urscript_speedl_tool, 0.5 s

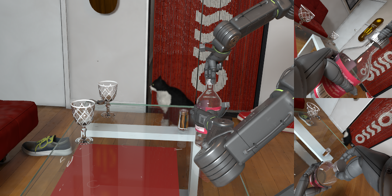R 243 305 1210, 0 100 0, -10 0 100, 33, tips 12 16 104, 20 61 105, 6 62 105, -9 35 48, -18 35 43. L 239 425 1208, 41 6 91, 91 0 -41, 81, tips 13 16 101, 18 -85 105, 3 -83 106, -10 -82 103, -23 -81 89. Camera 933, 1 30 95, 100 -3 0

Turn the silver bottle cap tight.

speedl(in_tool([0.000, 0.000, 0.000, 0.00, 0.00, 0.00]), a=5) # right
rq_move(140) # right
set_thumb([-0.003, -0.025, 0.004]) # right
set_index([0.002, 0.016, 0.002]) # right
set_middle([0.001, 0.015, 0.003]) # right
set_ring([0.000, 0.000, 0.000]) # right
set_little([0.000, 0.000, 0.000]) # right
speedl(in_tool([0.000, 0.000, 0.000, 0.00, 0.00, 0.00]), a=5) # left
rq_move(24) # left
set_thumb([0.000, 0.000, 0.000]) # left
set_index([0.000, 0.000, 0.000]) # left
set_middle([0.000, 0.000, 0.000]) # left
set_ring([0.000, 0.000, 0.000]) # left
set_little([0.000, 0.000, 0.000]) # left
